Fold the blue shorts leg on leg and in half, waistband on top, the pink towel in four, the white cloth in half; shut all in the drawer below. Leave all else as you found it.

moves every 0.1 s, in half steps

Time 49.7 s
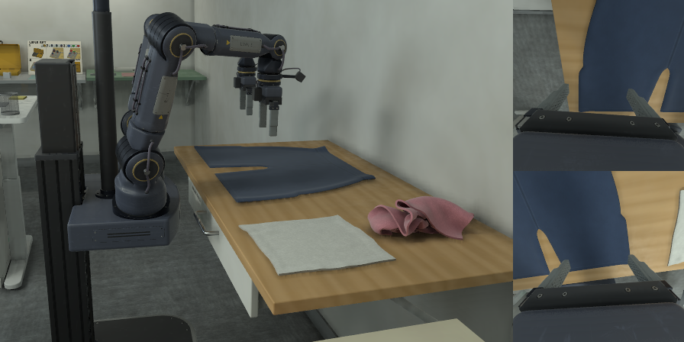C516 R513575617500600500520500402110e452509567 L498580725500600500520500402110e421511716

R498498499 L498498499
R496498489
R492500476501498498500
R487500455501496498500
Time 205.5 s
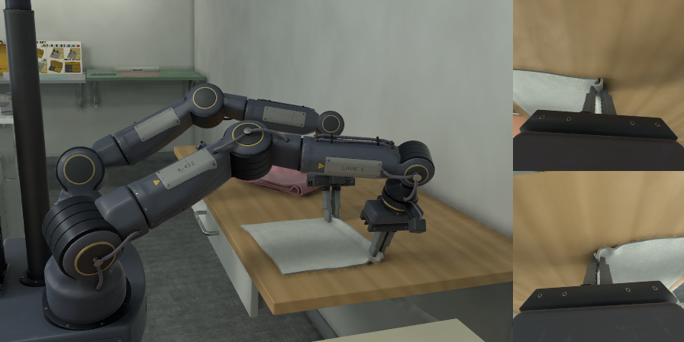C516 R567616504485594531404494472004e498558494 L552616551504594466596506528010e471551579

R490480497502500492500 L490478497502500492497
R484470496502500492500 L485470495502500492497
R481464497503500490500e474474521 L482466496503500490497
R480464495504500488500 L479464494504500488500e468462515
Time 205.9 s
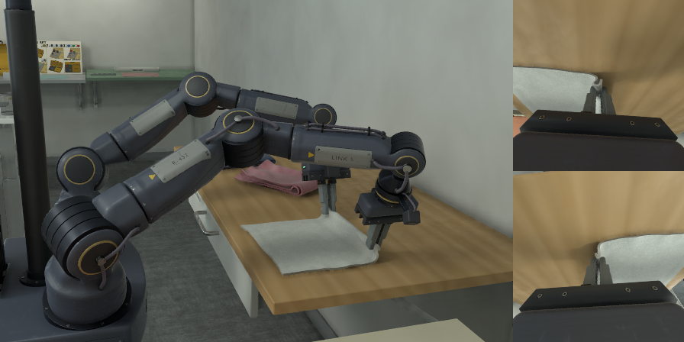C516 R565610503491594533404501472004e493552498 L549610550510594467596499528008e466543580

R478464496503500486500 L477464493504500487497
R474466494504500484500 L475466492504500484500
R472466493504500482500 L473466491504500482500
R471468490504500482500 L470466492504500482500
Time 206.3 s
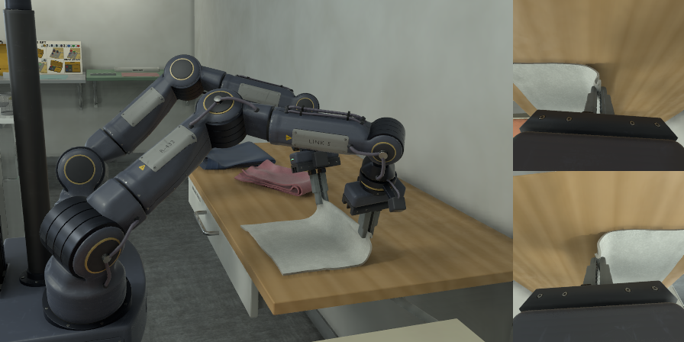C516 R560603502502593536405513472004e483543502 L544603549521593470595487528005e457533583

R470472489504500482500 L470470489504500482497
R470476489504500482500 L468476488506500483500
R467480490505500480500e452472516 L467480490507500481500
R465484489505500480500 L465484489505500480500
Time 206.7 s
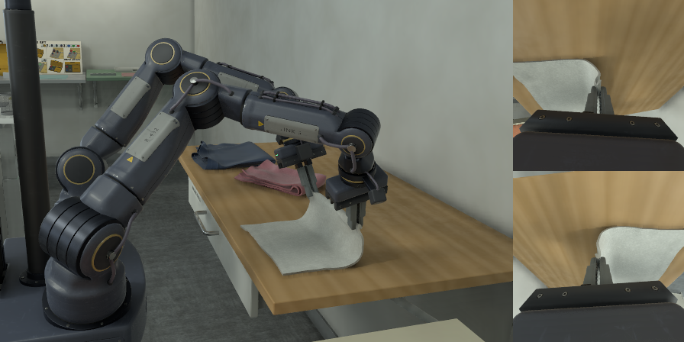C516 R553598500515591540408527473004e472535506 L538598546534591474593473527004e445524584

R463486488505500480500 L462486490505500480500
R462488488505500480500 L462488488505500480500
R462492488505500480500 L462490488505500480500
R462494488504500482500e455478505 L462492488505500480500
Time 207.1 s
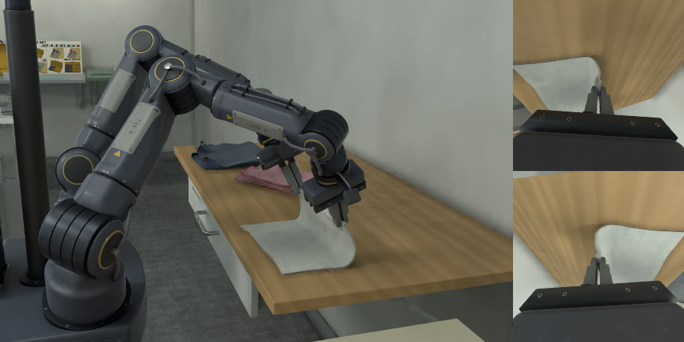C516 R545596497528586544413541474004e461528507 L530596544547586478587459526004e434517583

R462498488504500482500e460482504 L463498488506500483500
R463504488504500482500e463484502 L463504488506500483500
R464510487504500482500e467486499 L463510488506500483500
R464512487504500482500 L463514488506500483500
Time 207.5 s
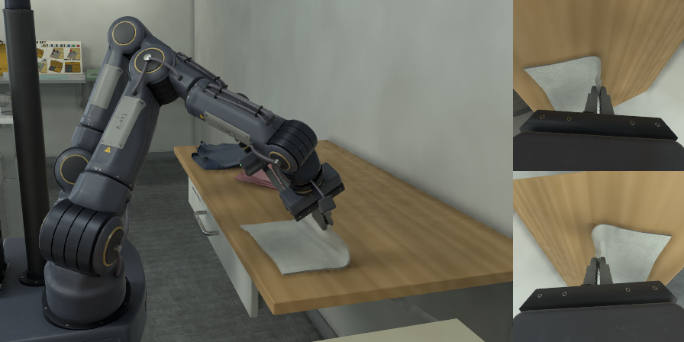C516 R538597495539580547419553476004e452525507 L522596542557580481581447524004e425512580

R463516488505500485500 L465516489506500483500
R465518489505500485500 L466516487504500482500
R471516490504500487500 L471516490504500487500
R479512492503500490500 L478514491503500490500
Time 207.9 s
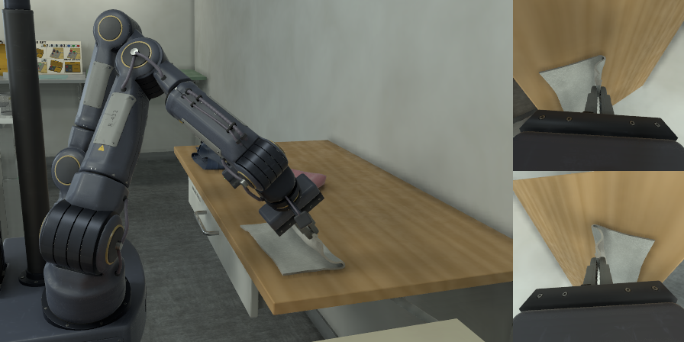C516 R531600493547573549425563478004e447522505 L515600539566573484575437522004e420508571

R480512495502500492500 L481514493502500492500
R480514495502500492500 L481518493503500495500
R483514494502500492500 L482516496503500495500
R483514494503500495500e505504503 L484512496504500493500
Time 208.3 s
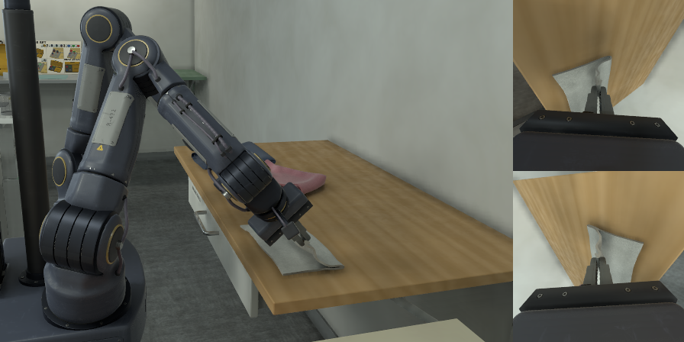C516 R527603491551570550429567479004e446521505 L511604538569570484572434521004e418506552

R483514494503500495500 L483510498503498490500
R482518496502500492500 L483514498503498490500
R482520496502500492500 L484516496503500490500e505516431
R485518495502500492500 L487516496504500493500
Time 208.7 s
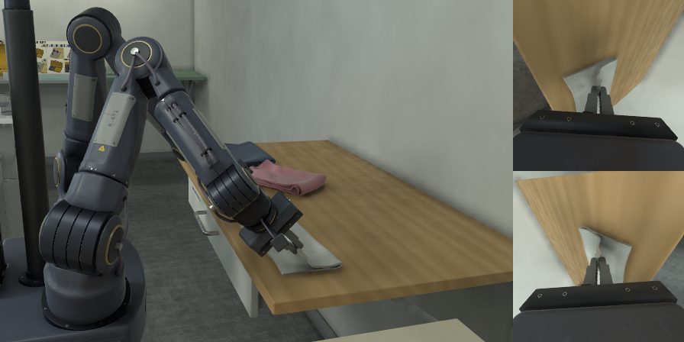C516 R524607490555566551433571480004e448522505 L508607537574566486567429520004e417508534

R488512496 L490512497503500495500
L496506500
R497500501
hold
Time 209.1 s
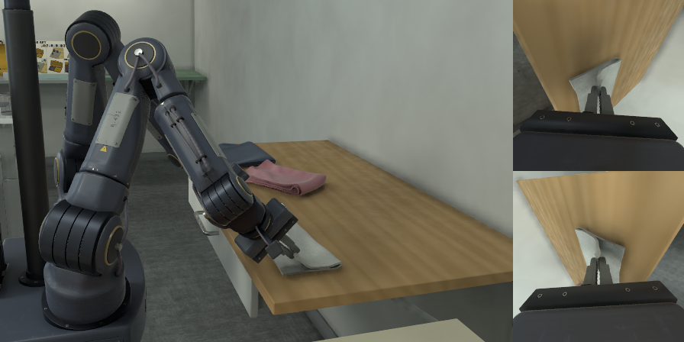C516 R522609490556565552434572480004e449522505 L507609537575565487566427519004e418509529

R498500499501500498500
hold
hold
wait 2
L497498501
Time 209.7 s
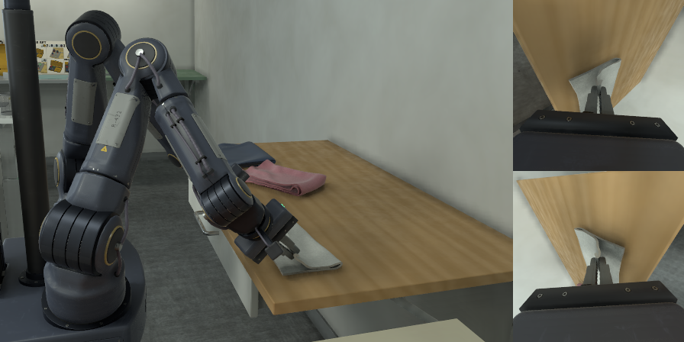C516 R522609490556565552434573481004e450522505 L507609537575565486566427519004e418509529

L496500503
hold
hold
L496500498e500498509
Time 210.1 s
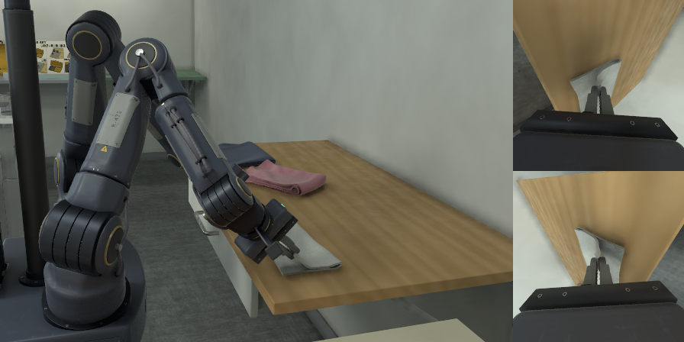C516 R522609490556565552434573481004e450522505 L507610537575565487566427519004e418509529

R496500500 L495500497
R494502499 L494500499
R493502496 L494500499e501498507
R495502497 L494502499e502496510
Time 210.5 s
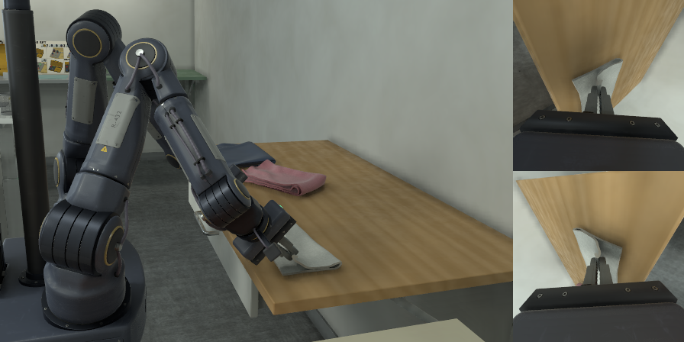C516 R522610490556564552434573481004e450522505 L506610537575565487566427519004e418509531

R494502499 L494502499
hold
hold
hold
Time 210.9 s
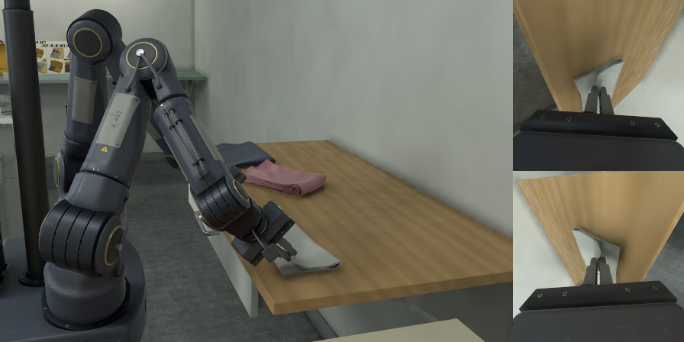C516 R521610490556565552434573481004e450522505 L505610536575565486566427519004e418509532

R498496499498500504540 L498498499498500504540
R498496499498500508540 L498498499496500507540e500488549
R498494499496500512540 L497496501496500512540e499484578
R497494501495500515540 L496496500496500516540
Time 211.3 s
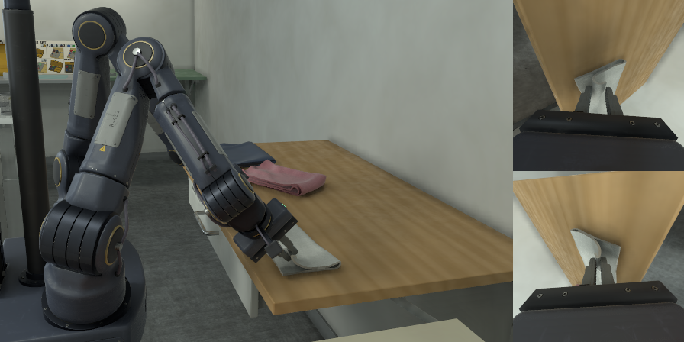C516 R521610489551569551429567479015e448522505 L505610536570569485571433521033e418507541

R496492500496500518540 L496494498495500520535
R496492500495500520538 L496492498495500520500
R496492498494500521500 L496490500495500520500e507510615
R496492498494500521500 L496490500494500521500e509516598
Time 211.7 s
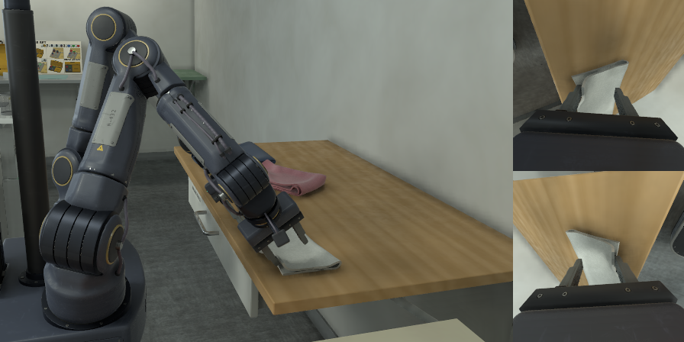C516 R520608489540579547420555476060e447521505 L505609537559579482580445524060e418507564

R496492498494500521500 L496490498493500523500
R495492497493500523500 L496490496493502523500
R495492497493500523500 L496490496493502523500
R496492498495500520500 L495492497492500521500
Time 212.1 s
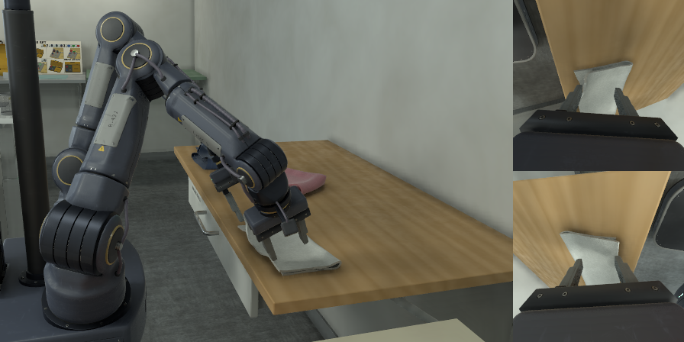C516 R520607489526587543412539474060e448523506 L504607536545587478588461526060e421510576

R498494499495500515500 L495494497495500515500
R498496499496500512500 L497496496496500512500
R498496499499500506500 L497496496
R498498499
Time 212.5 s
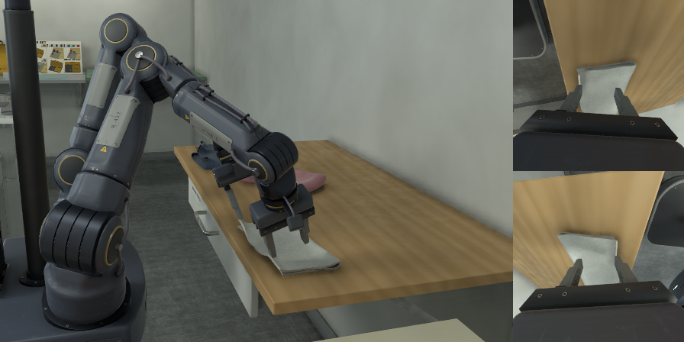C516 R520606489519589541409532473060e450524507 L504606536539589476591468527060e422511578

L498498499500500500500
hold
hold
R498498499
B499500500
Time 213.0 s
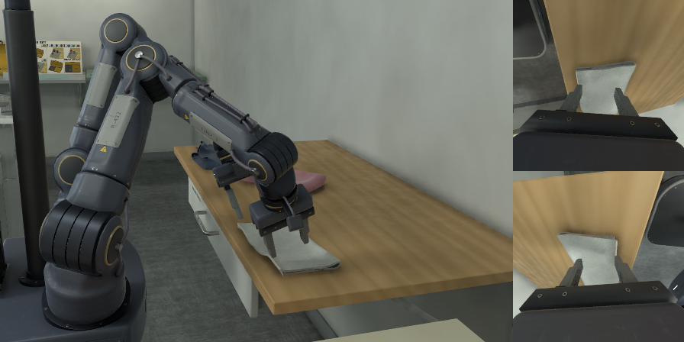C516 R520606489519589541409532473060e450524507 L504606536538589476591468527060e422511578

B491500500
B477500500
B463500500
B452501499
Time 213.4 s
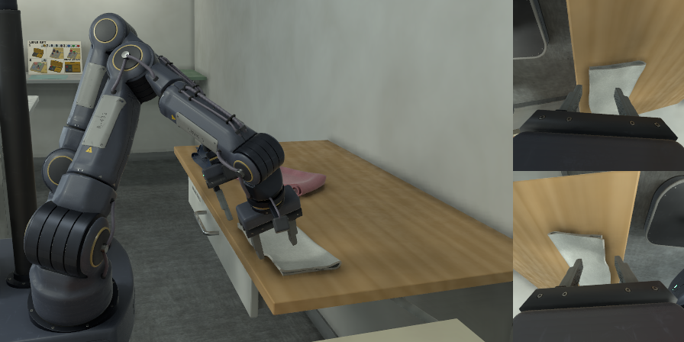C516 R511606487519589541409532473060e440523504 L495606534538589476591468527060e413511576

B445501499
B441500499
B443500500
B449500500
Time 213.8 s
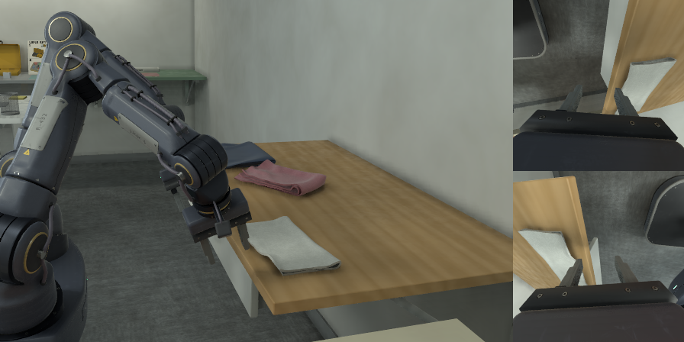C516 R487606479519589541409532474060e417523497 L472606526538589476591468526060e390511569

B461500500
B474500499
B489500500
hold
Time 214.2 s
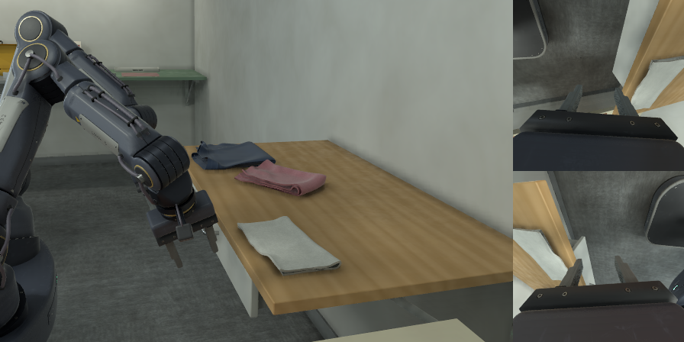C516 R475606476520589541409532474060e406524494 L460606523539589476591468526060e379511566

hold
hold
hold
hold
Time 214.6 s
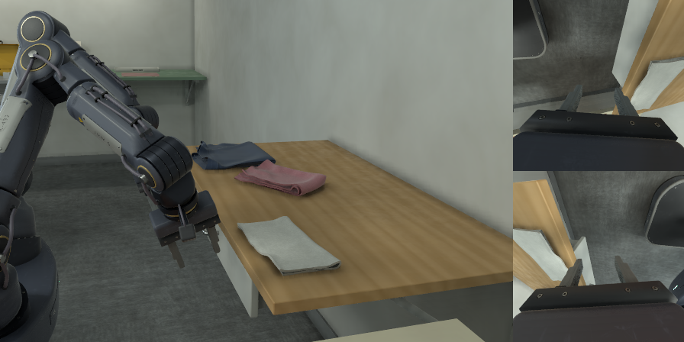C516 R476606476519589541409532474060e406524494 L461606523538589476591468527060e379511566

hold
hold
L496498513500502496493
L491498531499502493500
L486498551499504488493
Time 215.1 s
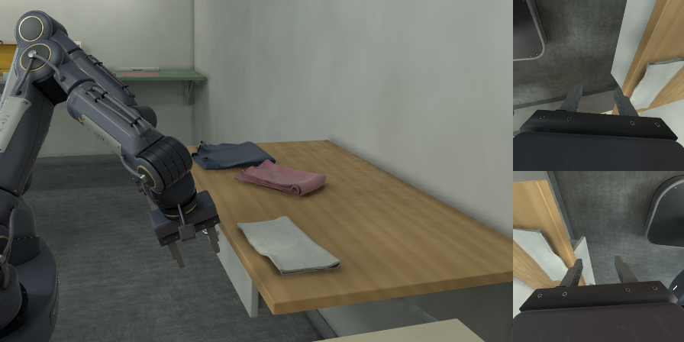C516 R476606476519589541409532474060e406524494 L460606526541588475590466526060e377511567

L482498567499506484500
L480500580498506481500
L481502587499506479493
L483502583499506479500
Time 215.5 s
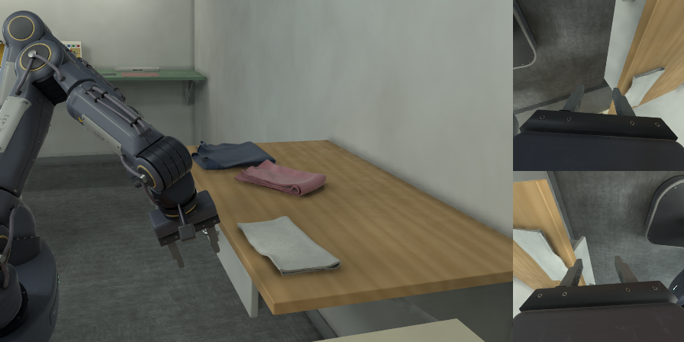C516 R476606476519589541409532474060e406524494 L456606543551581472586454522053e366511574

L485502575501506480493
L485504575501508480500
L484506572501508480500
L484508572499508479493
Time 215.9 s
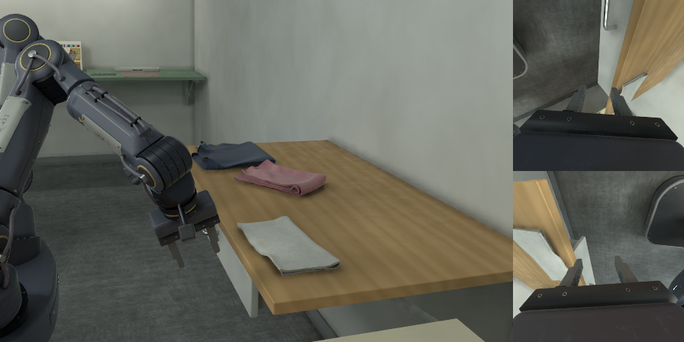C516 R476606476519589541409532474060e406524494 L453607559561573469579442518046e358514580

L485508575500508478500
L488508574498506477493
L487508572498506477500
L488512568501508476500
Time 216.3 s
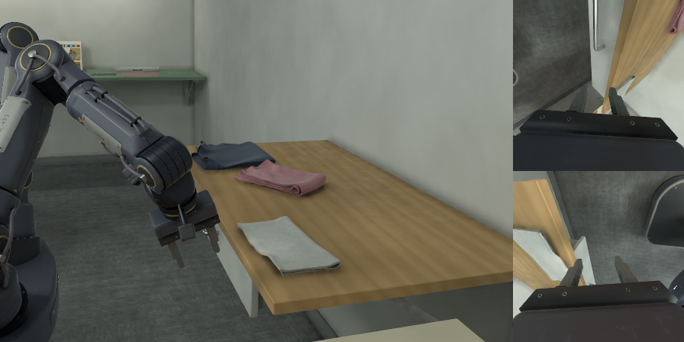C516 R476606476519589541409532474060e406524494 L450609575570562465569430516039e352519589

L492516565500510473500
L496526563498510472500
L501538561499508470500
L505550556499508470500
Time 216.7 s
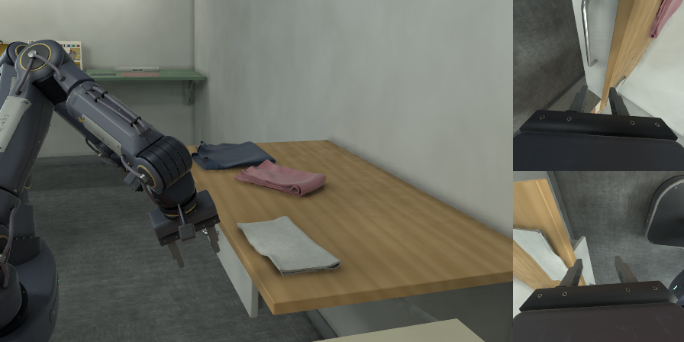C516 R476606476519589541409532474060e406524494 L450615589579546459554417512039e348533605

L510560556499510470500
L514562552500510473500
L513560545499508475500
L513550533499506479500
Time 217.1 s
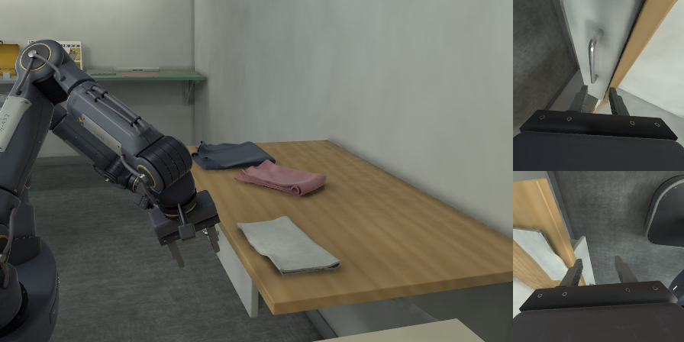C516 R476606477519589541409532474060e406524494 L452628601583529453537408509039e346558619

L508540524501504485500
L505522512500502491500
L502508505
L500500500
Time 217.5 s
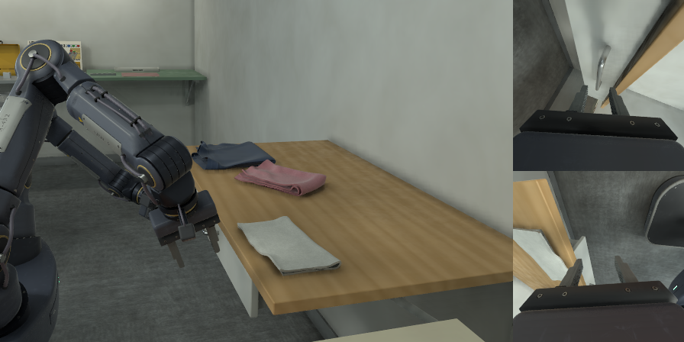C516 R476606476519589541409532474060e406524494 L454634605584522451530405509039e347568623

hold
hold
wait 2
L499496497
hold
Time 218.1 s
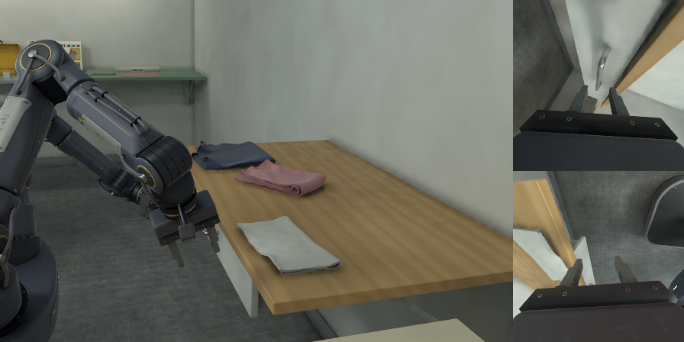C516 R476606476519589541409532474060e406524494 L454634605584522451530405509039e347568623

hold
hold
L504500496
L509500491
L515502487
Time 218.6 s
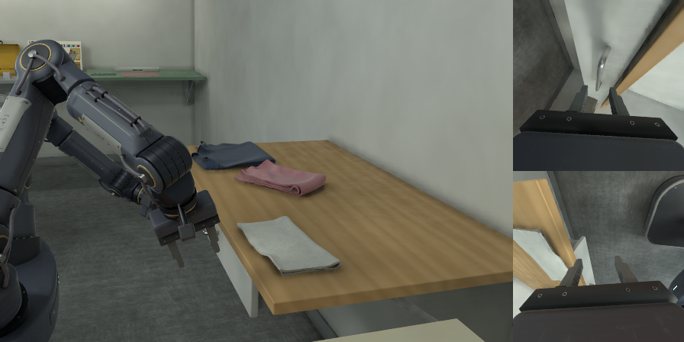C516 R476606476519589541409532474060e406524494 L455634604584522451530405509039e348569623

L519502485
L524504483
L527506482
L530506481
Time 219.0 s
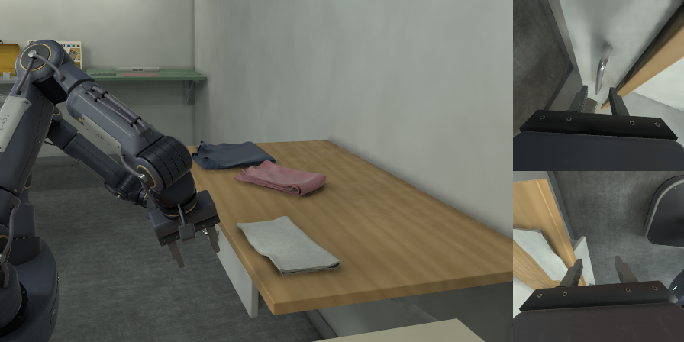C516 R476606476519589541409532474060e406524494 L460636601584522451530405509039e352571624

L530506481
L528504480
L527506482
L525506481
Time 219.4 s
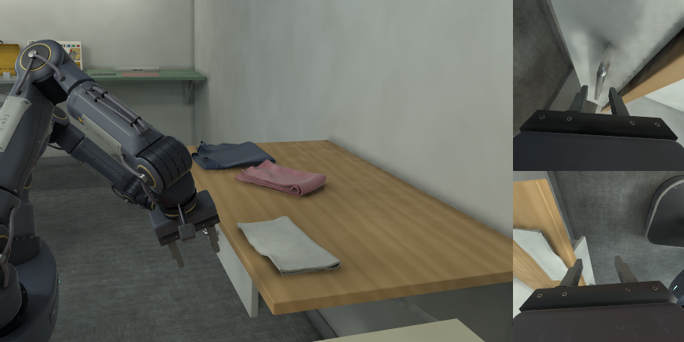C516 R476606476519589541409532474060e406524494 L467637597584522451530405509039e356575624

L521504484
L515502487
L511500492
L504498496501500498500
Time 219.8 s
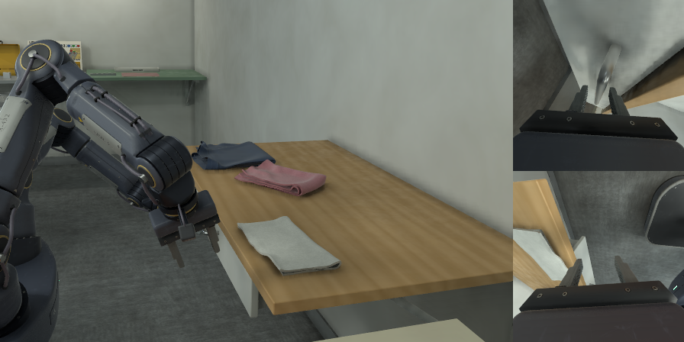C516 R476606476519589541409532474060e406524494 L471638595584522451530405509039e359577625

hold
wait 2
L499498497500500500496
hold
hold
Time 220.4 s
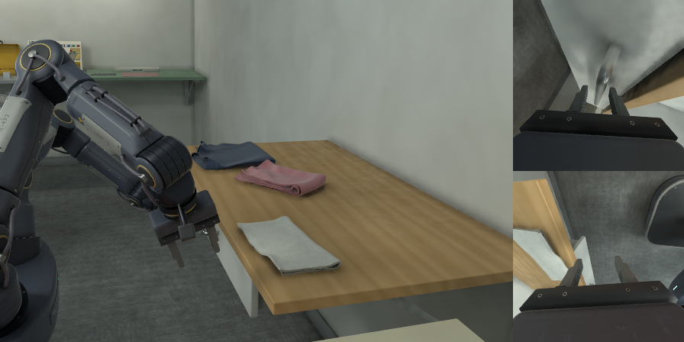C516 R476606476519589541409532474060e406524494 L471638595585521451529405509039e359577625

hold
L498498499500500500496
hold
L498498499500500500496
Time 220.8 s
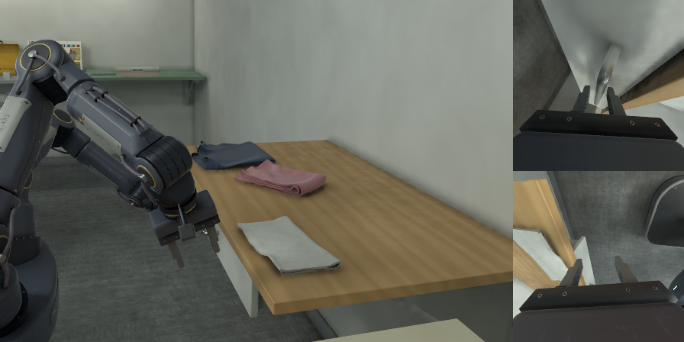C516 R476606476519589541409532474060e406524494 L471638595585521451529405509031e359577625

hold
L499498497502500501496
hold
L499498497500500500496
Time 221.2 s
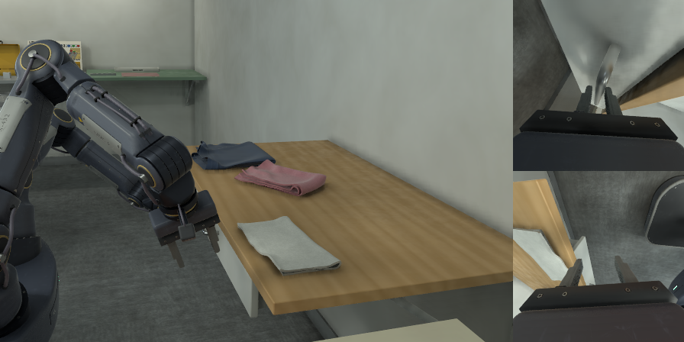C516 R476606476519589541409532474060e406524494 L471638595584522451530405509023e359577625

hold
L498498499500500500496
hold
L499498497501500498496
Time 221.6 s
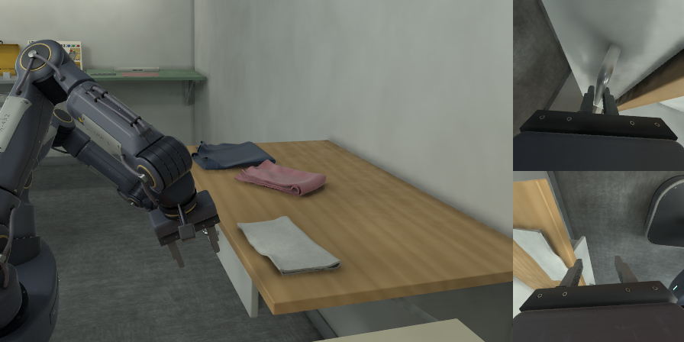C516 R476606476519589541409532474060e406524494 L471638595584522451530405509015e359577625

hold
L499498497500500500497
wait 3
L497498496
L495498497
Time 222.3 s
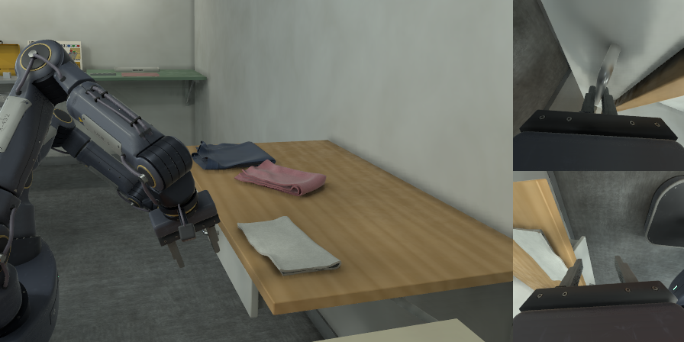C516 R476606476519589541409532474060e406524494 L471638595585522451529405509012e359577625

L489498495
L484498492
L479498492
L478498491
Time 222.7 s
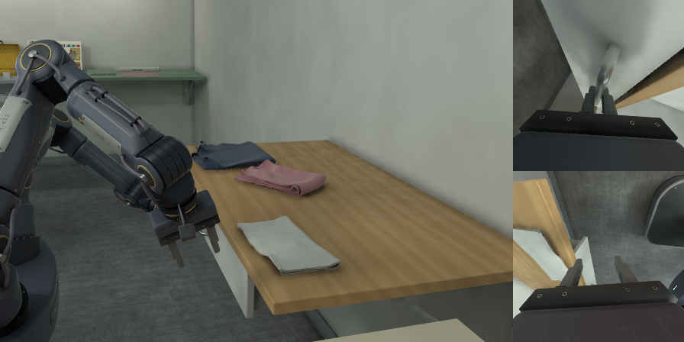C516 R476606476519589541409532474060e406523494 L468638594585522451529405509012e357577625

L474498489
L472498488
L470498489
L470498489
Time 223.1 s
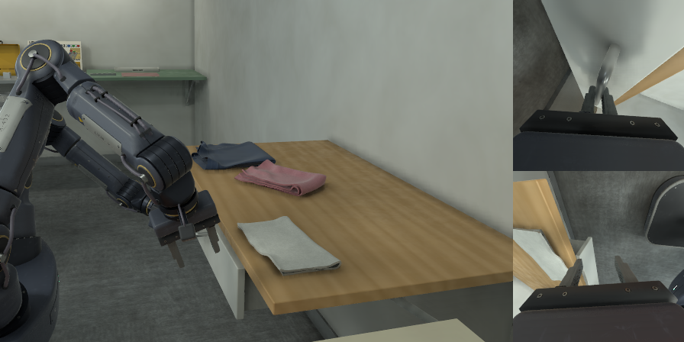C516 R476606476519589541409532474060e406523494 L462638592585522451529405509012e352576625

L468498488
L466498487
L464498487
L462498486
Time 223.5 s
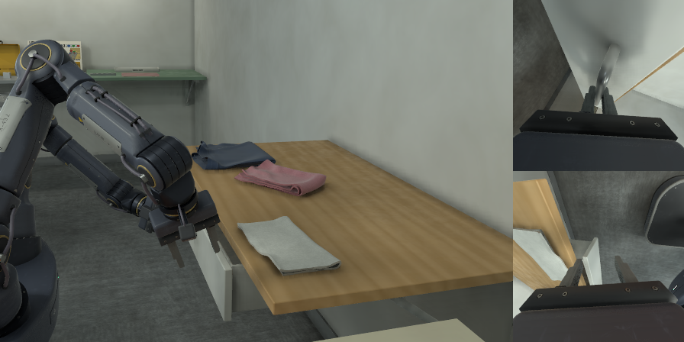C516 R476606476519589541409532474060e406523494 L455638590585522452529405509012e347575624

L461498485
L459498484
L456498485
L456498485
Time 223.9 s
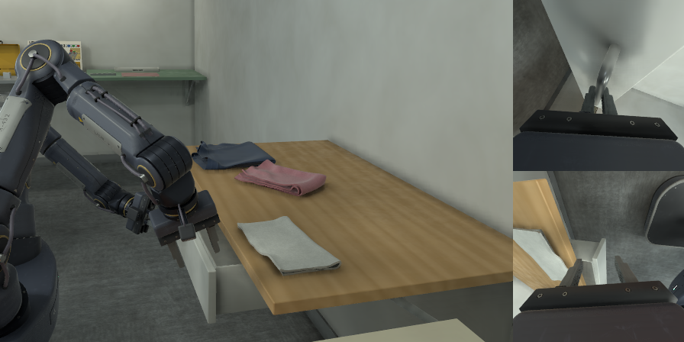C516 R476606476519589541409532474060e406524494 L447638588585522452529405509012e340573623

L454498484
L453498483
L451498482
L449498481
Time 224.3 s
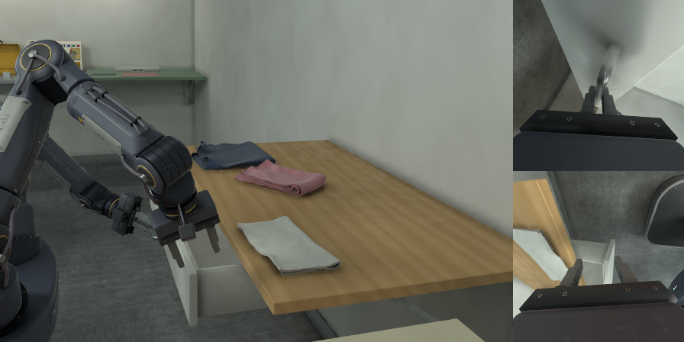C516 R476606477519589541409532474060e406524494 L437638585585522452529405509012e332571620

L447498480
L445498479
L444498479
L442498478
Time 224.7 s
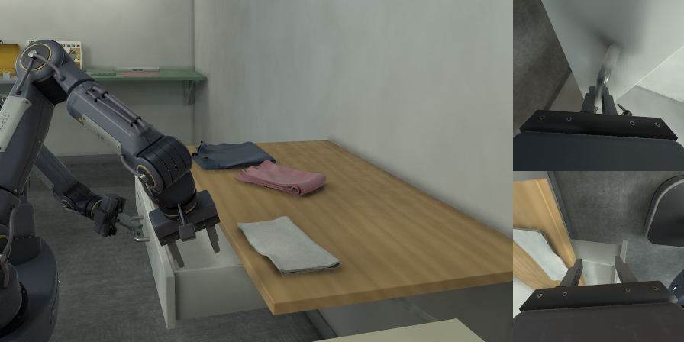C516 R476606477519589541409532474060e406524494 L425638582585522452529405509012e324568616

L439498479
L440498477
L445498479
L452498480
